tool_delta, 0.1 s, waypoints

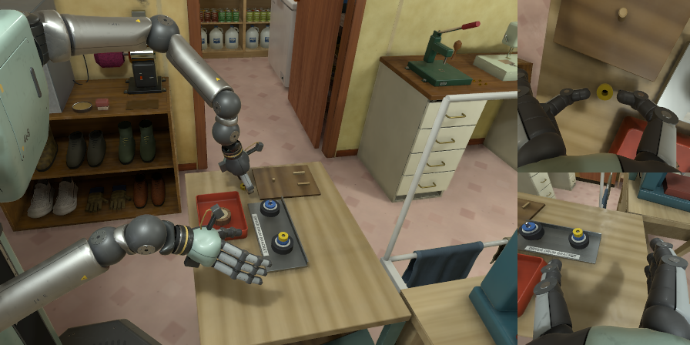R 3 646 561, 84 47 26, 38 -17 -91, 126, tips 0 -76 145, 23 74 147, 0 74 147, -23 74 147. L -12 752 932, 24 95 20, 45 8 -89, 36, tips 0 27 129, 23 -102 129, 0 -26 131, -23 -103 129. Base. Camera 769, 3 60 80, 100 -4 0

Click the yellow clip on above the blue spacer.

R500500500499501500500t500500500i500500500m500500500r500500500 L498500504500500500501t500500500i500500500m500500500r500500500 B500500500
